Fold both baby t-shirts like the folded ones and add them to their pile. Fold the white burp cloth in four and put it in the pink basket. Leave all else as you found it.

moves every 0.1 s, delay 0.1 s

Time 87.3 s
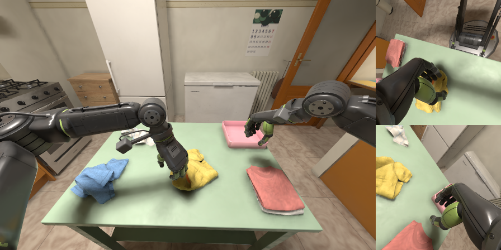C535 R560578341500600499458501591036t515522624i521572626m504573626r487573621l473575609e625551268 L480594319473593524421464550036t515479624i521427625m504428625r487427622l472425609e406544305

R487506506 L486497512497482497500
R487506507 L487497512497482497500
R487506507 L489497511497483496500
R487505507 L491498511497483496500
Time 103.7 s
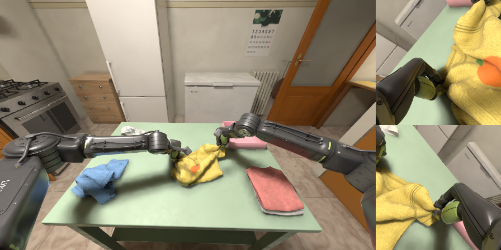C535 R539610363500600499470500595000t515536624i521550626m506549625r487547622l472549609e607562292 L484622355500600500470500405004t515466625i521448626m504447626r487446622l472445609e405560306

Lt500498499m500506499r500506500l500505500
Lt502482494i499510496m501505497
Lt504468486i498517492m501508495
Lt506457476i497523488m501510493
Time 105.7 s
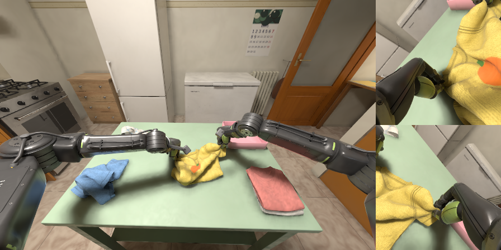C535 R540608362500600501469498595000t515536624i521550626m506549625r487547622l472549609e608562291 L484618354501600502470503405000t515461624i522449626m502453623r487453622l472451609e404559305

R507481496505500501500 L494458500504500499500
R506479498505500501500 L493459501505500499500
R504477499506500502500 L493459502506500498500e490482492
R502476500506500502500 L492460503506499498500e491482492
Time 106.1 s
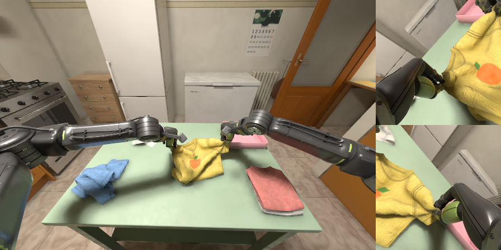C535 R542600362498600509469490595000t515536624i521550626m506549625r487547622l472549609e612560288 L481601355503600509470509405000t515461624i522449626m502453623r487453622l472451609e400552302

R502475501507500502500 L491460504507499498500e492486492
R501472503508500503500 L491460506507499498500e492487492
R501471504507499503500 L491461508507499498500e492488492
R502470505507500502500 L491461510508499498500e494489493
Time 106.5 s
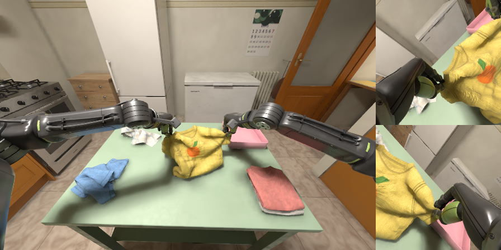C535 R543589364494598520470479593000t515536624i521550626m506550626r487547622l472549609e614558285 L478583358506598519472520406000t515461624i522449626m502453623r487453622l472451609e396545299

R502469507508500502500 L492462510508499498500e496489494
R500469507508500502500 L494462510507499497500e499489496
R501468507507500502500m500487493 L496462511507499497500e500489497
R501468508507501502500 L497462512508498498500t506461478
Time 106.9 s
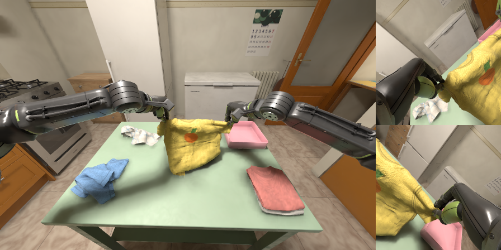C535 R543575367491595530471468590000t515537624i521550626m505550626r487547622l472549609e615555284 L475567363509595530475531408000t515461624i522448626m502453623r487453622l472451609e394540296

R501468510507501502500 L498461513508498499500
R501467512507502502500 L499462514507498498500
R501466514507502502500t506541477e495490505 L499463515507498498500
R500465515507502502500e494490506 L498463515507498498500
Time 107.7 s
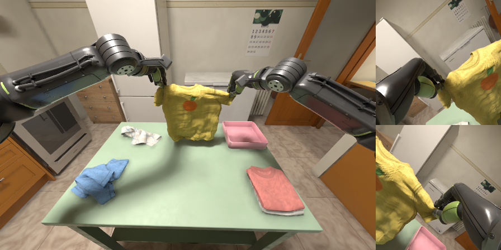C535 R544547381487586549477449583000t515537624i521551626m502548625r487547622l472549609e611547289 L474536378511587549481550416000t515460624i522448626m502453623r487453622l472451609e399531297

R500488505 L499488505503499499500
R500495501501500500500
R500499499
hold
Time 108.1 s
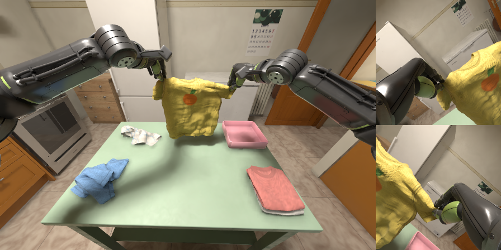C535 R544543383487585551478447582000t515537624i521551626m502548625r487547622l472549609e609545290 L474532380511585552482553417000t514460624i522448626m502453623r487453622l472451609e401529298

hold
hold
hold
hold
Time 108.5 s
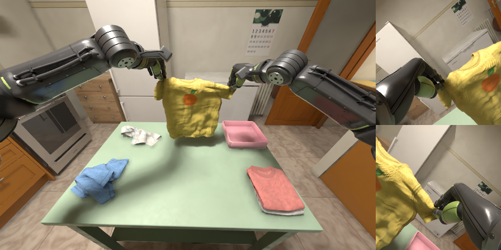C535 R544544383487585551478447582000t515537624i521551626m502548625r487547622l472549609e609545290 L474532380511585552482553417000t514460624i522448626m502453623r487453622l472451609e401530298

hold
hold
hold
hold
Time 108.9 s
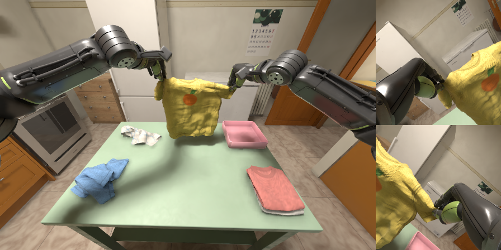C535 R544544383487585551478447582000t515537624i521551626m502548625r487547622l472549609e609545290 L474532380511585552482553417000t514460624i522448626m502453623r487453622l472451609e401530298

hold
hold
hold
hold
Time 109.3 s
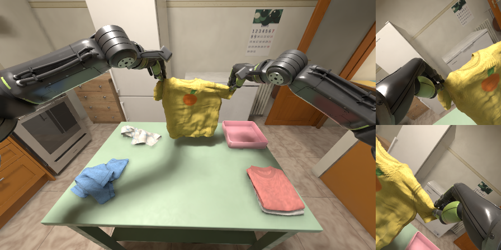C535 R544544383487585551478447582000t515537624i521551626m502548625r487547622l472549609e609545290 L474532380511585552482553417000t514460624i522448626m502453623r487453622l472451609e401530298

hold
hold
hold
hold
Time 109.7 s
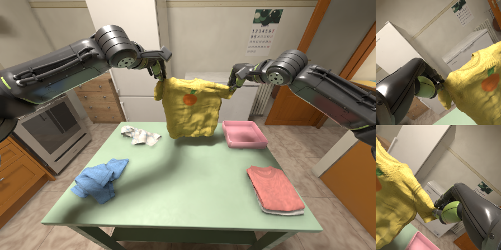C535 R544544383487585551478447582000t515537624i521551626m502548625r487547622l472549609e609545290 L474532380511585552482553417000t514460624i522448626m502453623r487453622l472451609e401530298

hold
hold
R500500504 L500500505
R500502510501501500500 L501502512
R500505518 L503505520501500500500e510501507
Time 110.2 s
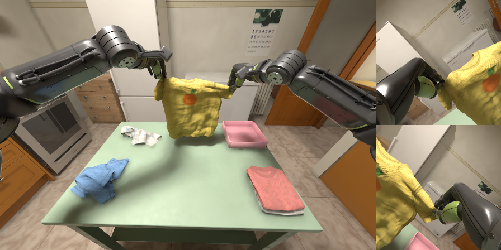C535 R544544385487585551478447582000t515537624i521551626m502548625r487547622l472549609e608545291 L474532382511585552482553417000t514460624i522448626m502453623r487453622l472451609e401530298

R500508522502502501500 L503508524502500500500
R500512520503502501500 L503513523
R500517514502502501500 L503519517502500500500
R500521502501502501500 L502522503
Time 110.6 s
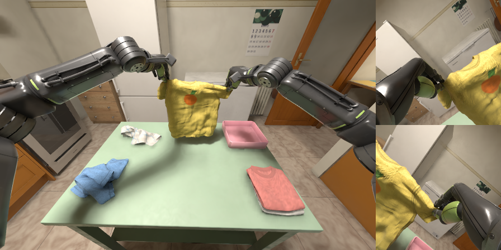C535 R544549393487583554480445581000t515537624i521551626m502548625r487547622l472549609e605548294 L475537391511584553482554418000t514460624i522448626m502453623r487453622l472451609e406531301

R500524491501501500500 L500524490
R500524483 L499524482501500499500
R500523480e512511490 L500522480
R500523480e512510489 L500522479e494507498
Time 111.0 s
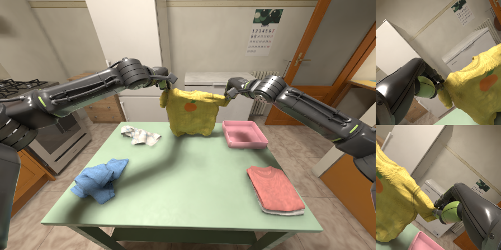C535 R544559390488583555482444581000t515537624i521551626m502548625r487547622l472549609e608554292 L476548388512583555482556419000t514460624i522448626m502453623r487453622l472451609e403537301

R500522481e511510489 L500523479e490508495
R500523480 L500523479499501500500
R500521480499499500500 L500521479
R500520479 L500521478499502500500
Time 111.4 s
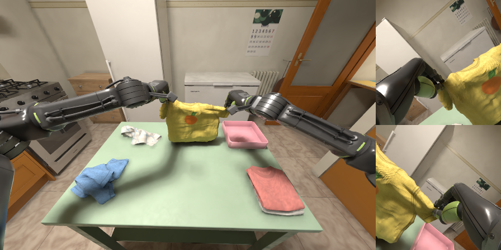C535 R545570381488583555482444581000t515537624i521551626m502548625r487547622l472549609e613558287 L476558379512583554482555419000t514460624i522448626m502453623r487453622l472451609e398542299

R500520478499499500500 L500520477499502501500
R500519478498499499500 L499519476498502501500
R500518478 L499519476
R499518477499498500500 L499519476499501500500e491505493
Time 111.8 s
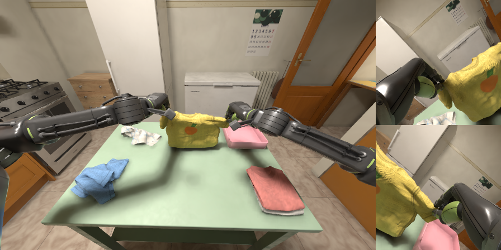C535 R545578373487584553480446582000t515537624i521551626m502548625r487547622l472549609e617563282 L476567370513584552479554418000t514460624i522448626m502453623r487453622l472451609e393546297

R500517477 L500517476499501500500e492505494
R500513481499499500500 L500513479499502500500
R500508486 L500509485
R499505492 L499505492
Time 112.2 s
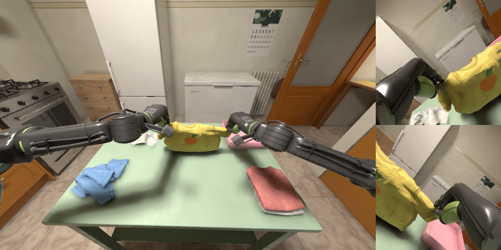C535 R545585364486584552479446582000t515537624i521551626m502548625r487547622l472549609e620566276 L476574361514585551478553418000t514460624i522448626m502453623r487453622l472451609e390549294

R499500497
hold
hold
hold
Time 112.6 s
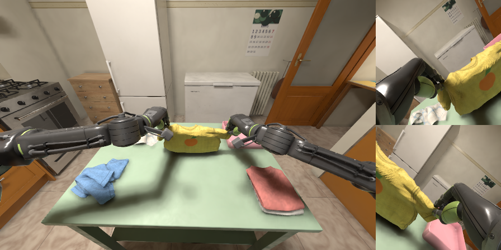C535 R545586363486585552479447582000t515537624i521551626m502548625r487547622l472549609e621566275 L476575360514585551478553418000t514460624i522448626m502453623r487453622l472451609e389550294

B492497500
B479491500
B466485501
B461483501
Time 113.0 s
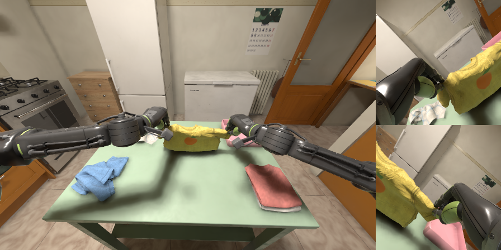C536 R545587362487585551479447582000t515537624i521551626m502548625r487547622l472549609e621566274 L476576358514585550478552418000t514460624i522448626m502453623r487453622l472451609e390550293

B465485501
B479491500
hold
hold
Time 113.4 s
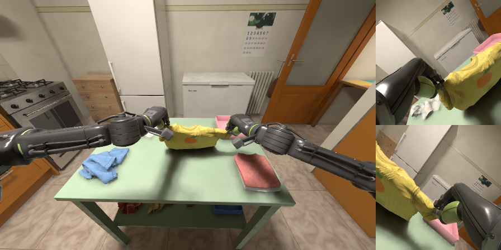C535 R545585364486584552479446581000t515537624i521551626m502548625r487547622l472549609e620566279 L475574361514584552477554419000t514460624i522448626m502453623r487453622l472451609e388550297

hold
hold
hold
hold
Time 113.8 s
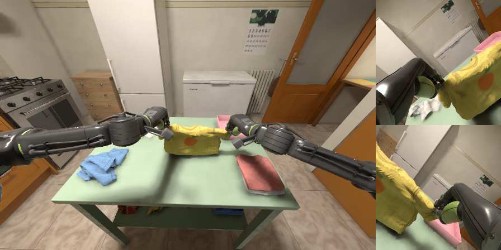C536 R545586363486585551479447582000t515537624i521551626m502548625r487547622l472549609e621566274 L476576359514585551478553418000t514460624i522448626m502453623r487453622l472451609e390550293

hold
hold
hold
hold
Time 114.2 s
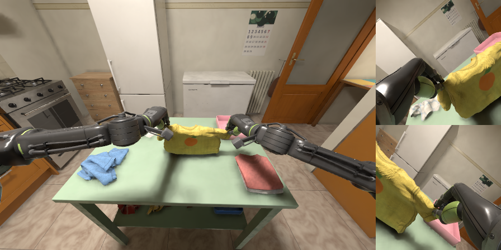C535 R545586363486585552479447582000t515537624i521551626m502548625r487547622l472549609e621566275 L476575360514585551478553418000t514460624i522448626m502453623r487453622l472451609e389550294

hold
hold
hold
hold
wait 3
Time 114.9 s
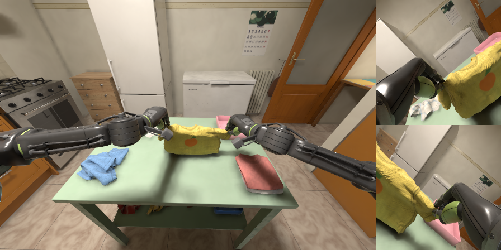C535 R545586363486585552479447582000t515537624i521551626m502548625r487547622l472549609e621566275 L476575360514585551478553418000t514460624i522448626m502453623r487453622l472451609e389550294

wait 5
R499492501 L498492502
R497484504 L497484505501499500500
R495475509501501500500 L496475509
R494470512 L495470513501499500500
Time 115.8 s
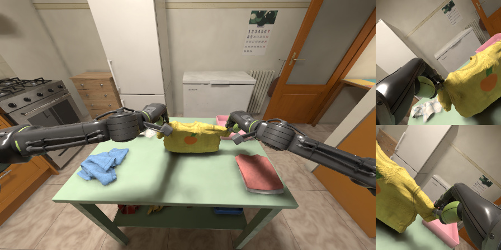C535 R544582365486585552479447582000t515537624i521551626m502548625r487547622l472549609e620565276 L475571361513585552478553418000t514460624i522448626m502453623r487453622l472451609e389549294

R494468515501501500500 L494468516501498499500
R494469516502501500500 L493469518501498499500
R494470518502501500500 L493470521502498500500e505486502
R494473520502502501500 L493473522e507487503
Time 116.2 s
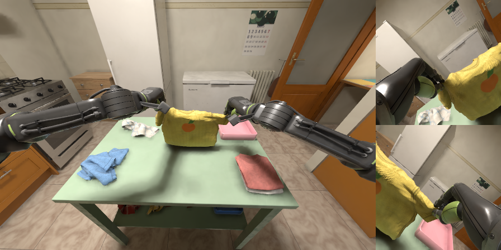C535 R542569372487584553480445581000t515537624i521551626m502548625r487547622l472549609e616561283 L472558369513584553481554418000t514460624i522448626m502453623r487453622l472451609e391544294

R493476523 L494476525502499500500e509490505
R493480525 L494479527502499499500
R494481527502500500500e484489517 L493481529502499499500
R495484528 L493483530
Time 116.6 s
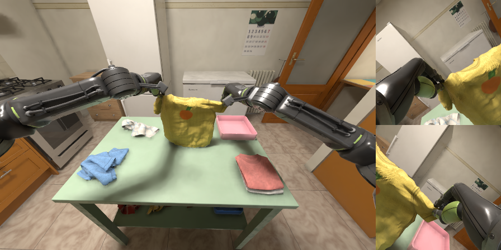C535 R539560382487583554482444581000t515537624i521551626m502548625r487547622l472549609e609556290 L470549381513583555482556419000t514460624i522448626m502453623r487453622l472451609e394539296

R495486528502500500500 L494485531502500500500
R495488529 L495488532
R495489530502501501500 L495490533502500500500
R495492529 L495492532
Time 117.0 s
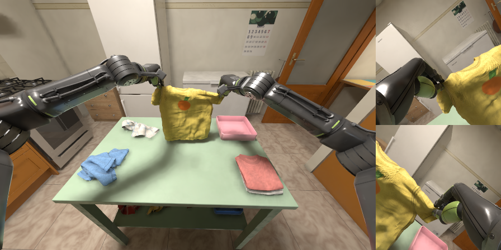C535 R537555395487582556482443580000t515537624i521551626m502548625r487547622l472549609e602554297 L467544395513582556482557420000t514460624i522448626m502453623r487453622l472451609e399538299

R496495524502500500500 L496495526
R498496516 L497496518502499499500
R500497507 L499497509
R500498501 L500498502501500500500
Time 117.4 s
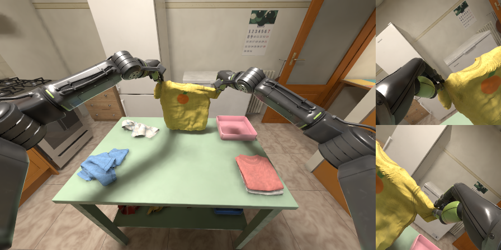C536 R535554405487581557482441579000t515537624i521551626m502548625r487547622l472549609e594553301 L466542405513581557483559421000t514460624i522448626m502453623r487453622l472451609e406538303

hold
R500500498 L500500498
R500504496 L499504496
R500509493 L499510492
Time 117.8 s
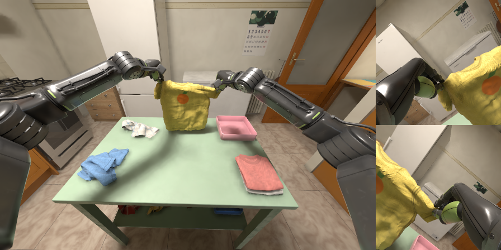C535 R535554405487581558482441579000t515537624i521551626m502548625r487547622l472549609e594553302 L466543406513581558483559421000t514460624i522448626m502453623r487453622l472451609e406538304

R500516488499500500500e508506495 L500516487499500500500e492505496
R500521484 L500521484e490507495
R500522482499500500500 L500522482499500500500
R499521481499500500500 L500521481499500500500
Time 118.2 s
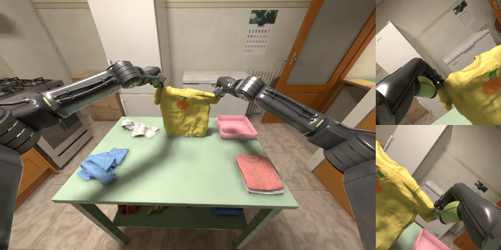C535 R535561400487581557482442579000t515537624i521551626m502548625r487547622l472549609e598555300 L466550400513581557483558421000t514460624i522448626m502453623r487453622l472451609e402540302

R499521480498500500500 L500521480498501500500
R500520479 L499520479
R500519478499500499500 L499520478499501501500
R500519478499500499500 L500519478499502501500
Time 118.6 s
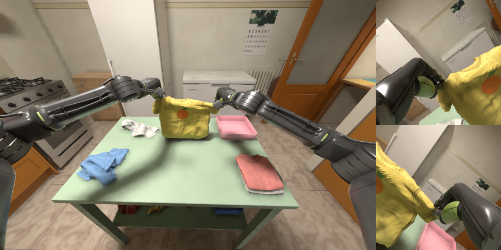C535 R535570391488582555482443580000t515537624i521551626m502548625r487547622l472549609e602560296 L466559392513582555482557420000t514460624i522448626m502453623r487453622l472451609e396545299

R500518477498500500500 L500518478498502500500
R500518477 L500518477498501500500e489505491
R500518477 L500517476499501501500
R500518477499499499500e509507490 L501516477499502501500
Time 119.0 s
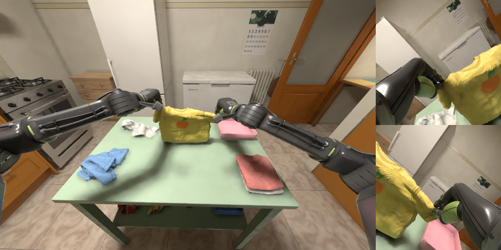C535 R535578382488583554482445581000t515537624i521551626m502548625r487547622l472549609e607565292 L466567383513583553480555419000t514460624i522448626m502453623r487453622l472451609e391548295

R500518478498500499500e510504490 L500518477498501500500
R500518478498500500500 L500519477498501500500
R500518478498500500500 L500519477498502500500
R500518478 L500518478
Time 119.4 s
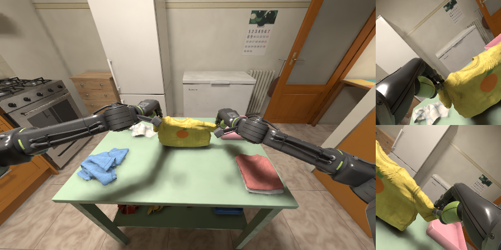C535 R535587373488585552482447582000t515537624i521551626m502548625r487547622l472549609e611568288 L466576373514585551478553418000t514460624i522448626m502453623r487453622l472451609e387552291

R499518479498499499500 L500518478499502501500
R500519479 L499518478498503501500
R500519479498499500500 L500518478498503500500
R499519478498499500500 L500519478498502500500
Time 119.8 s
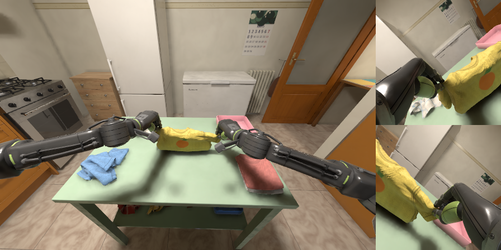C535 R535595364489586550481449584000t515537624i521551626m502548625r487547622l472549609e614572283 L465584364515586549475551418000t514460624i522448626m502453623r487453622l472451609e383556287

R500519479498499500500 L500519478498502501500
R500519479 L499518478499503501500e493503490
R500518480498499499500 L500519478498503500500e493504490
R500516480 L500518478498503500500
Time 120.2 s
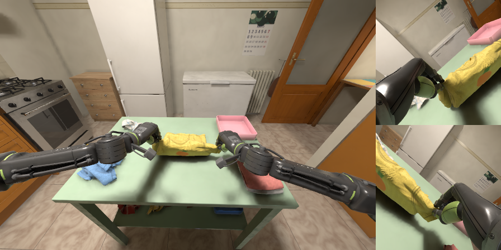C535 R535604355488587548479451585000t515537624i521551626m502548625r487547622l472549609e616576279 L465593355516587547471549418000t514460624i522448626m502453623r487453622l472451609e380559283

R499515481498499500500 L500519478498502501500
R499515482498499500500 L499518477499502501500
R500513483498499499500e505502493 L500518477498503501500
R500511483498499499500e504501494 L500518478498503501500
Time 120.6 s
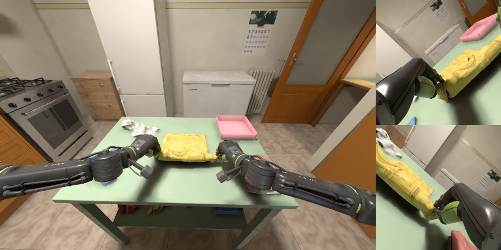C535 R535611347488588545478453586000t515537624i521551626m502548625r487547622l472549609e618579275 L465601345517588544468547418000t514460624i522448626m502453623r487453622l472451609e377562279

R500510484498498499500e503501494 L500518478498503501500
R500510485498498500500e503502493 L500519478498503501500
R500508486498499500500e503502494 L500518478498503500500
R499508485498499499500e502501496 L500518477498503500500
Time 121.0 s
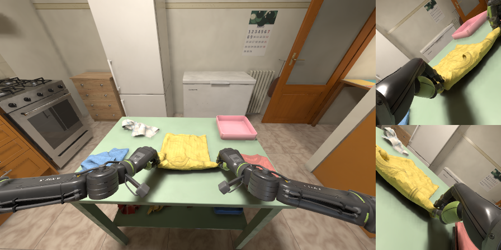C535 R535615341488590542476456586000t515537624i521551626m502548625r487547622l472549609e619579272 L466609336518590541464544418000t514460624i522448626m502453623r487453622l472451609e375565275

R499507485498498499500 L500517476498503501500
R500505486498498500500 L500515477498504501500
R500504488498498500500 L500512481498503501500
R500502491 L500509486499502501500
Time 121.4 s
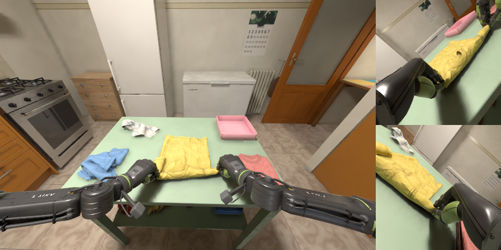C535 R534619335487591540473458587000t515537624i521551626m502548625r487547622l472549609e621580270 L465617326519591537459541419000t514460624i522448626m502453623r487453622l472451609e374568270

R500501495 L500504492
hold
L500499500
hold
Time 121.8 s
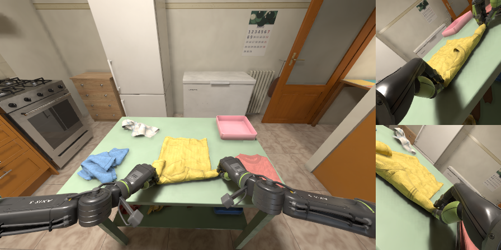C535 R534619333487591539472459587000t515537624i521551626m502548625r487547622l472549609e621580269 L465619324519591536458541419000t514460624i522448626m502453623r487453622l472451609e373569269

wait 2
R500499498499500499500t505537481i497477489m503491495r500502500l500502500 L500499498499502501500t506466481i497523489m502506497r500498500l500498500
R500498497498499499500t502517492i499497498m502503498r500511501l498509501 L500499497497504501500t503485493i499507496m501495500r499489501l498490501
R500498495496498499500t500493499i500513500m501519500r498521501l499522501 L499499495495506503500t501510500i499487500m500482502r499476502l499480501
R501498493495497498500t499484500i499519500m499523500r499522500l500523500 L499498494494507504500t501519501i499481500m501478502r499477500l500479500
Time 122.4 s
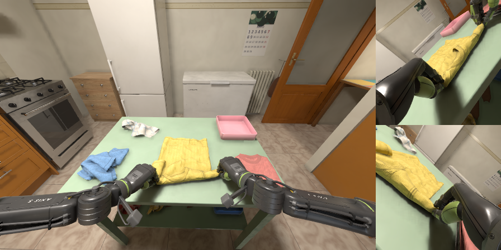C535 R534619333488592537472461587000t516537624i522552626m505549625r487550622l472551610e621579269 L465619323519592534456539419000t514460624i522447626m503452623r487450622l472448609e373568268

R502497491495497498500t499479501i499520499m499521500r501515499l502515499 L499498491494508504500t501523502i499480499m502480501r501485499
R502498490495496498500t499486501i500513499m500510500r502507499l502507499 L499498490494508504500t500515501i500488499l501492499
R501498488495495497500t500495500i500505499m500502500 L499498488495508504500t500505500i500496499m501496500r501498499l501496500
R501498487495495497500i501500500 L499498488496508503500l501498500
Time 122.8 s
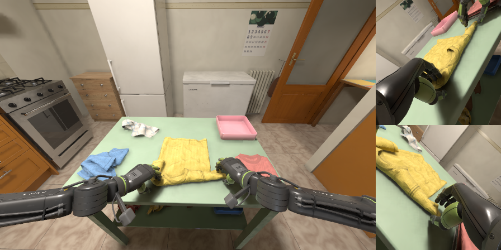C535 R535619329489595530466468589037t515521624i521573625m504573625r487572622l472573610e622576269 L465618320516596524445529422036t515479625i521427625m504428625r487428622l472427609e372564267

R501499488495495498500t500501500 L499498488496508503500t500499500i500501500
R501499488495495498500 L499498488495508504500
R501499489495495498500 L499498488495508504500
R502498492494494497500 L498498491496509504500
